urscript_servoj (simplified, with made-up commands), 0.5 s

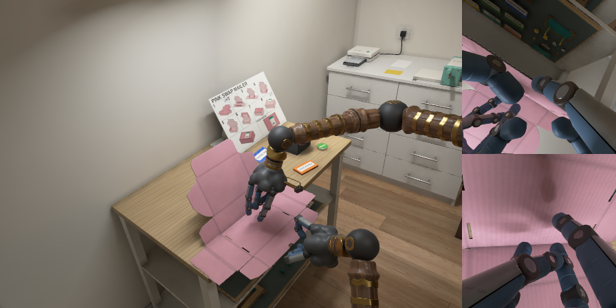R joints 28 78 -87 92 78 -76 10, 753 15 862, 14 26 -95, 58 76 30, 0, tips 0 29 159, 32 6 189, -1 37 190, -32 3 189. L joints 74 22 -114 139 -7 -88 31, 570 36 813, 73 -17 -67, -63 21 -74, 15, tips 0 0 178, 34 0 132, 0 -35 132, -35 0 132. Torso joints 230. Base. Camera 172 698 1683, 60 -59 -54, -74 -67 -10
right: servoj([0.4893, 1.3669, -1.5187, 1.6067, 1.3539, -1.3226, 0.1821])
right: rq_move(255)
right: set_thumb([0.000, 0.029, 0.159])
right: set_index([0.032, 0.006, 0.189])
right: set_middle([-0.001, 0.037, 0.190])
right: set_ring([-0.032, 0.003, 0.189])
left: servoj([1.2840, 0.3786, -1.9940, 2.4232, -0.1191, -1.5435, 0.5371])
left: rq_move(235)
left: set_thumb([0.000, 0.000, 0.178])
left: set_index([0.034, 0.000, 0.132])
left: set_middle([0.000, -0.035, 0.132])
left: set_ring([-0.035, 0.000, 0.132])
set_torso([0.230])
set_base([0.000, 0.000, 0.0000])

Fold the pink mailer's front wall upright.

right: servoj([0.5040, 1.3278, -1.4914, 1.5287, 1.4369, -1.2715, -0.2964])
right: set_thumb([0.000, 0.030, 0.158])
right: set_middle([-0.001, 0.035, 0.190])
right: set_ring([-0.032, 0.003, 0.190])
left: servoj([1.1982, 0.2762, -1.8673, 2.3203, -0.1855, -1.4776, 0.4711])
left: rq_move(236)
left: set_thumb([0.000, -0.001, 0.178])
left: set_index([0.035, 0.000, 0.132])
left: set_middle([0.000, -0.035, 0.133])
set_base([0.000, 0.000, 0.0002])
